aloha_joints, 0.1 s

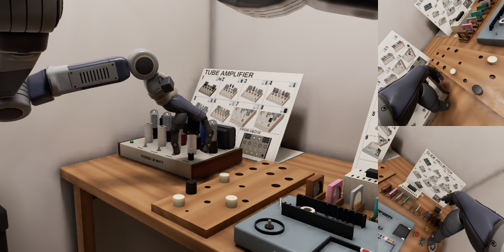R joints 65 79 -52 105 67 -98 27, 481 -313 332, 0 0 -100, 100 0 0, 96, tips 15 -12 123, 21 106 124, 4 106 125, -13 107 122, -28 104 102. L joints 75 54 -91 110 50 -64 7, 464 217 101, 0 0 -100, -90 43 0, 55, tips 15 -11 124, 24 -82 126, 6 -81 125, -10 -41 66, -21 -39 59. Torso joints 619. Base. Camera -147 -355 342, 71 67 -22, 69 -73 0
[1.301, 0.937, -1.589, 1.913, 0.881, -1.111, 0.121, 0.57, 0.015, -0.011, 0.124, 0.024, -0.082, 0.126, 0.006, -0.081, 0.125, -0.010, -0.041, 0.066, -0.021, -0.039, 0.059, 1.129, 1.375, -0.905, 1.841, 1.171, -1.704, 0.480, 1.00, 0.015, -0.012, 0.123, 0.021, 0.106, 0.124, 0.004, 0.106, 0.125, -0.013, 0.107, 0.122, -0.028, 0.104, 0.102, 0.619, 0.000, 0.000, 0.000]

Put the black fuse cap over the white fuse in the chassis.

[1.311, 0.894, -1.624, 1.985, 0.770, -1.155, 0.238, 0.40, 0.015, -0.021, 0.124, 0.023, -0.071, 0.126, 0.006, -0.076, 0.125, -0.010, -0.041, 0.066, -0.021, -0.039, 0.060, 1.129, 1.375, -0.905, 1.841, 1.171, -1.704, 0.479, 1.00, 0.015, -0.012, 0.123, 0.021, 0.106, 0.124, 0.004, 0.106, 0.125, -0.013, 0.107, 0.122, -0.028, 0.104, 0.102, 0.619, 0.000, 0.000, 0.000]
